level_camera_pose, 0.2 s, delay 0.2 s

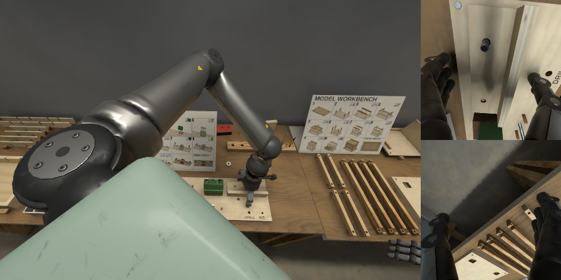R 629 612 -16, 0 100 0, -75 0 66, 126, tips 0 -75 145, 23 74 147, 0 74 147, -23 74 147. L 156 697 260, 0 100 2, -3 2 -100, 116, tips 0 68 145, 23 -66 147, 0 -66 146, -23 -66 147. Base. Head 42 53. Camera 733, 0 80 61, 100 0 0
R657653246500600500425500566126t500500500i500500500m500500500r500500500 L539674315500600502497502400116t500500500i500500500m500500500r500500500 B500500500 E500500

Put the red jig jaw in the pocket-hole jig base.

L539667315500600501500501400116m500500501
